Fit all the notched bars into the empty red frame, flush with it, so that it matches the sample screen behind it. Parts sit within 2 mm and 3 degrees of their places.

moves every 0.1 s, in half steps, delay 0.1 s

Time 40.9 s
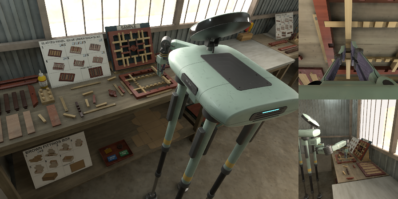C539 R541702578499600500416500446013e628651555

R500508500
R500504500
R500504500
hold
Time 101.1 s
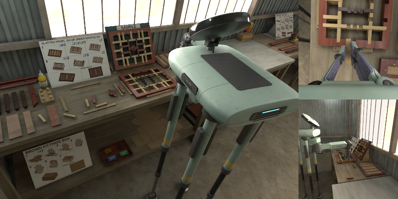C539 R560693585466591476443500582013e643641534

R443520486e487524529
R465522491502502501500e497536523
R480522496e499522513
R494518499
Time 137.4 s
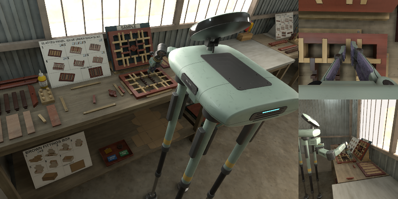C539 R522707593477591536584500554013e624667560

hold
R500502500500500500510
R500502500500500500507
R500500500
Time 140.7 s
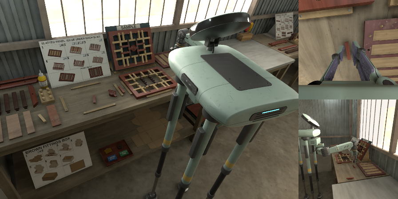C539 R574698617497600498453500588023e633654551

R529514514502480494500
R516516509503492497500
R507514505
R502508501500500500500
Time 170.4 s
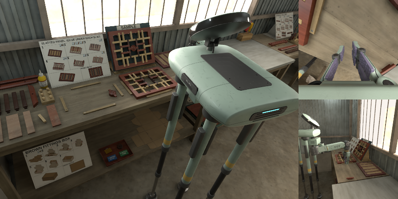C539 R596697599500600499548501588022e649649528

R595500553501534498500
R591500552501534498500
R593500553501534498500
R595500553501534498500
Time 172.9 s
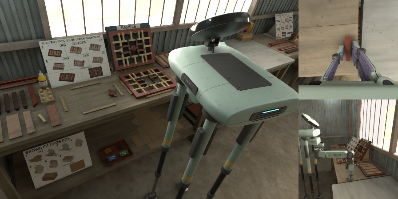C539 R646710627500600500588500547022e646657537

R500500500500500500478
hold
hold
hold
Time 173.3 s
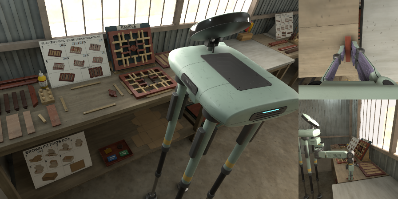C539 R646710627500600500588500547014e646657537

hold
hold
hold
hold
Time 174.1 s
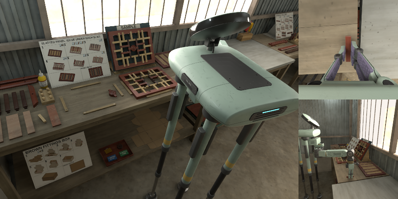C539 R646704627500600500588500548013e646654537

R423458461498468499500
R415478455498462499500
R413490454499462502500
R413494454499462502500
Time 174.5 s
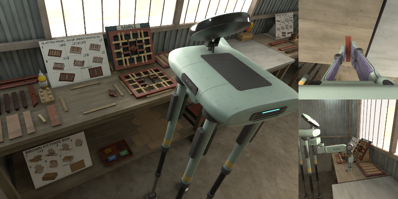C539 R631695619501600501575499567013e648649531

R413498454497460501500
R411500453497460501500
R409502453497460501500
R410502455499462502500
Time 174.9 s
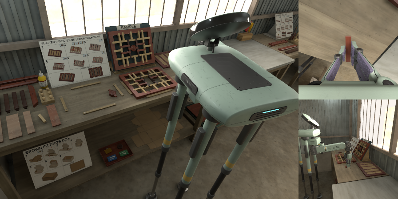C539 R609694607501600501549499587013e650648527

R409502454499460502500
R409500453499462502500
R413500454497462501500
R413500454497460501500
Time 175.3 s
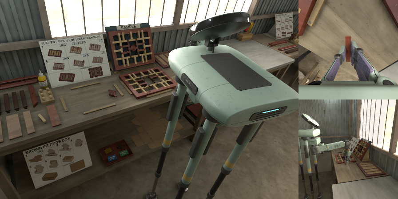C539 R592694598501600501526499597013e649647529

R411500453499462502500
R411500453499462502500
R413500454499462502500
R413502454499462502500
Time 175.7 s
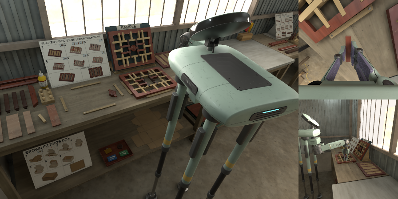C539 R571694587500600501493499600013e643647537

R413502454500462500500
R412504456500462500500
R414506457497462501500
R419510457497464501500
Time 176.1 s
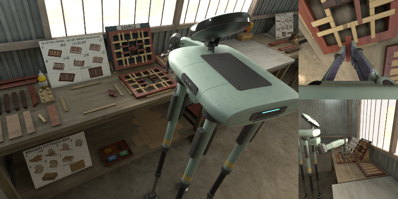C539 R554695578501600501468499595013e637646544

R430516461499470502500
R443520469500480500500
R466522483500490500500
R482522490
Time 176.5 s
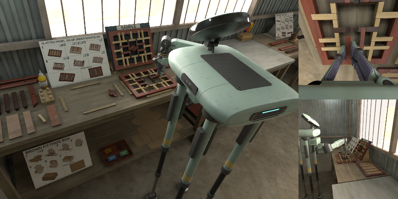C539 R539698570501600500448500585013e627646554

R495518496
R500514500
R501512503
R500508500
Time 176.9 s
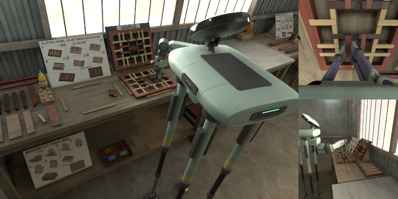C539 R537702569501600500447500584013e626648555

R500506500
hold
R500502500
hold
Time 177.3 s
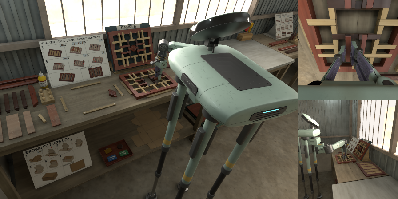C539 R537703569501600500447500585013e626648556

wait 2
R500504500500498500500
R500510500
R500512500
R500510500
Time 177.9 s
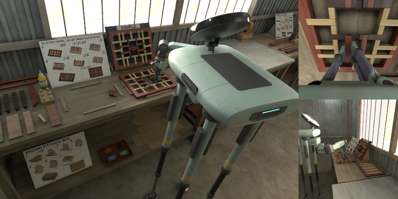C539 R537705569501600500446500584013e626649556

R501510498
R501510498
R500510500
R500510500
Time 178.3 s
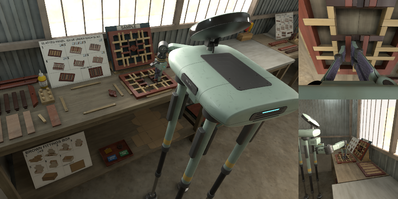C539 R537707569501600500446500584013e626650556

R500510500
R500508500
R500506500
hold
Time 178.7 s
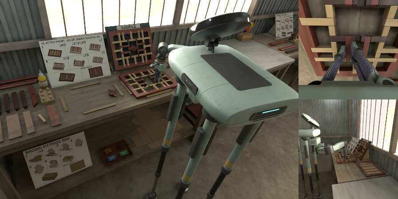C539 R537709569501600500446500584013e626651556

hold
R500502500500500500510
R500502500500500500509
hold
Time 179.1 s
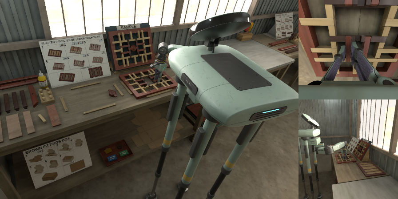C539 R537709569500600500446500584015e626651556

hold
hold
hold
R498474499
R494452498500502500500
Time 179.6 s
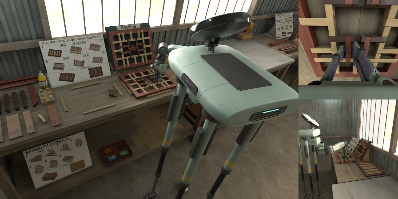C539 R537709569500600500446500584022e626651556

R474448485500514500500
R451460468500526500535
R437474460500532500500
R434482457500536500500e440468524
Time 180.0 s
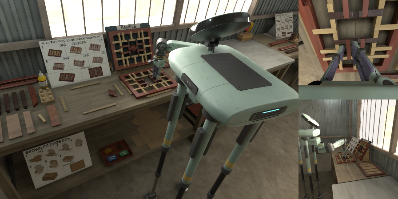C539 R531700565500600500455500589024e621644557

R436490457500536500500e436494533
R436496457499536502500e432500532
R434498457499536502500e432496527
R434498457500536500500e425504529
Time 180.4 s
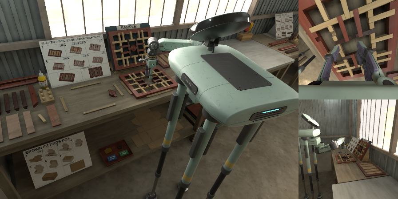C539 R517697556500600500480500598055e607640564

R436500457500536500500e425498522
R434502457499536502500e426502521
R434500457499536502500e418510519
R434500457499536502500e420496509
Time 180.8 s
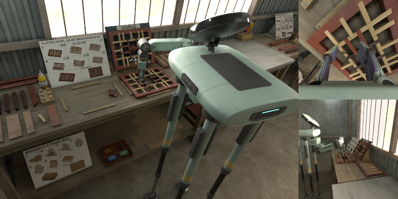C539 R503697546501600500507500600057e590640569

R433500458500536500500e422490504
R436500457500536500500e419508507
R434500457499536502500e419510502
R436502457499536502500e425494492
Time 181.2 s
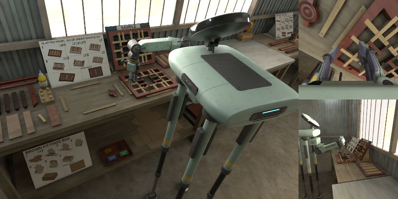C539 R486697536501600500537500593057e567640571

R434500457502536501500e419506491
R434502457502536501500e419514491
R434506457499536502500e425502483
R437506458499534502500e431492477
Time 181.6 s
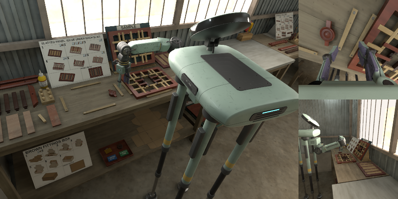C539 R474697528501600500558499581057e554641569

R443506460499530502500
R451510468499522502500
R467514480501512503500
R485516489
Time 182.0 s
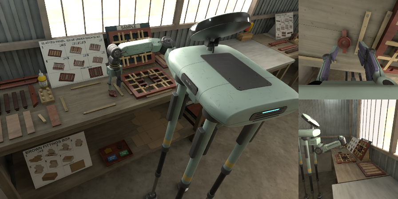C539 R461699519501600500575500567057e540640564

R494514498
R498508499500500500500
R500504500
hold
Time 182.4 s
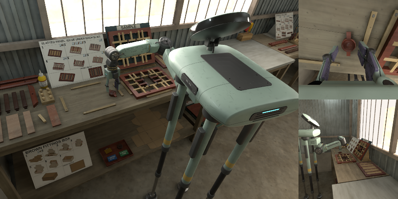C539 R459702518500600500576500565057e537641563

hold
hold
R501512503
R500526504
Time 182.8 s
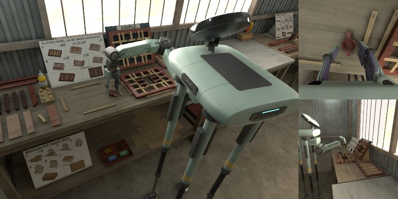C539 R459703518500600500576500565057e538641563

R501532503
R500532500
R500524500
R500516500
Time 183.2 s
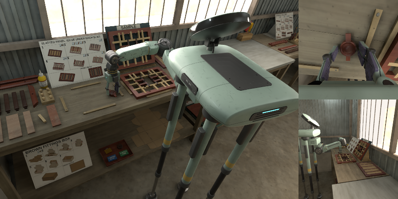C539 R459709518500600500576500565057e537643564

R499508502
hold
R500500500
R500500500500500500460
R500500500500500500460
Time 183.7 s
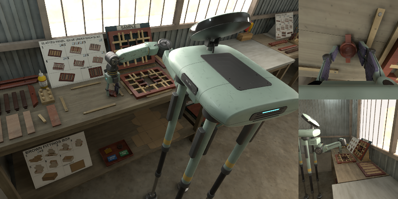C539 R459710519500600500576500565057e537644564

R500500500500500500460
R500500500500500500460
R500500500500500500460
R500500500500500500490
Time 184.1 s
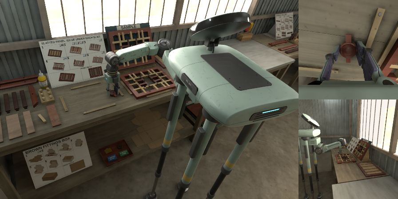C539 R459710519500600500576500565047e537644564

R500500500500500500490
R500500500500500500490
hold
hold
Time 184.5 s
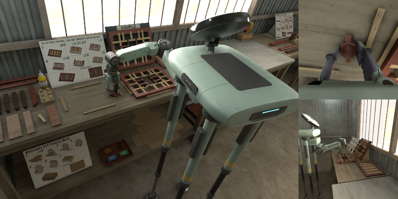C539 R459710519500600500576500565046e537644564

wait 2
R500474500
R504446502500498500500
R520438515500486500500
R536448528500472500500
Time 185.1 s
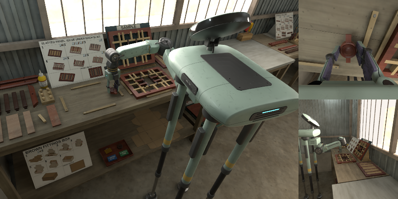C539 R460703519500600500574500567046e538642564

R548462536498464499500
R554476541499462497500
R555486543501462498500
R555492543501462498500e562520522
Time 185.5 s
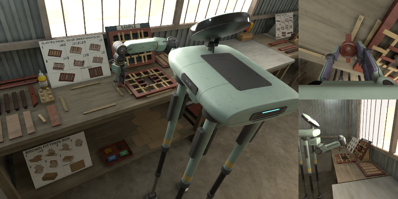C539 R472695528500600500552500586046e553641569

R557496544500460500500
R557498544500460500500
R555498543501462498500
R555500543501462498500
